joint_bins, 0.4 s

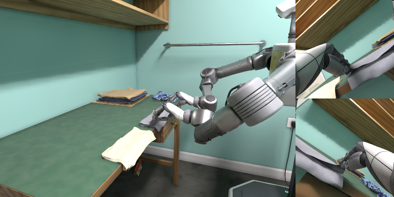R joints 71 21 -104 101 -23 -100 117, 643 72 845, 81 3 -58, 58 2 81, 0, tips 18 49 135, 27 58 137, 7 54 135, -12 51 131. L joints 46 73 -89 114 -50 -67 130, 642 295 845, 82 -2 -58, -58 2 -82, 0, tips 17 -43 133, 27 -54 136, 6 -48 134, -11 -51 131. Torso joints 610. Base. Camera 335 1139 1171, 37 -90 -25, -93 -38 -1

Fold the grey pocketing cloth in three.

127 127 128 128 127 127 128 0 128 128 128 128 128 128 128 128 128 128 128 128 127 128 128 128 127 127 128 0 128 128 128 128 128 128 128 128 128 128 128 128 128 128 128 128
